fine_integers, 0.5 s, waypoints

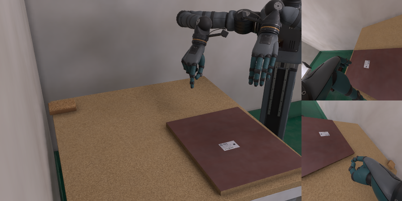R 387 -285 127, -8 12 -99, 97 -23 -10, 0, tips 33 78 95, 29 110 121, 6 41 64, -10 38 59, -22 37 55. L 512 -42 238, 0 0 -100, -100 0 0, 96, tips 15 12 123, 21 -106 124, 4 -106 125, -13 -107 122, -28 -104 102. Camera 1586 100 696, -79 -40 -47, -44 90 -2
38652,-28484,12679,-23556,-18549,-177,0,3278,7778,9457,2924,10990,12091,572,4058,6373,-957,3781,5899,-2192,3706,5474,51193,-4217,23784,22224,-22202,-45,9600,1503,1196,12309,2112,-10564,12424,395,-10618,12530,-1257,-10691,12154,-2816,-10436,10223

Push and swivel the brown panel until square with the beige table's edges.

53354,-32967,7703,-22028,-18609,1421,0,3267,7838,9458,2976,11012,12088,573,4060,6365,-960,3773,5910,-2168,3745,5488,51231,-4223,23813,22216,-22219,-51,9600,1503,1196,12309,2112,-10564,12424,395,-10618,12530,-1257,-10691,12154,-2816,-10436,10223
